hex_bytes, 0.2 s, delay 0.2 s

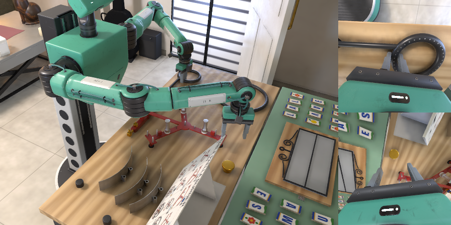R 274 802 885, 0 100 -2, -100 0 5, 72. L 115 992 1577, 0 100 -1, 59 1 81, 21. Base. Camera 1006, 2 62 78, 100 -3 0

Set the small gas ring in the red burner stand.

80080080080080080058C7FB7FF705800800800FFF800800800
